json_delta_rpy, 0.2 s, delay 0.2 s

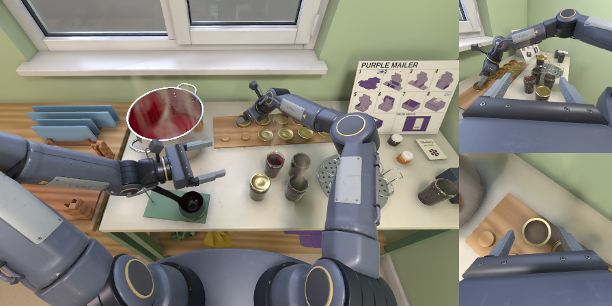R 739 -72 63, 42 43 -80, 72 -70 0, 86. L 386 42 254, 36 -92 -15, -93 -36 0, 96. Base. Head 0 54. Camera 46 0 756, 58 0 -81, 0 -100 0

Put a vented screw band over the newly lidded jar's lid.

{"right": {"position": {"x": -0.6, "y": -0.1, "z": -10.0}}, "left": {"position": {"x": -0.4, "y": -0.3, "z": 0.2}}}
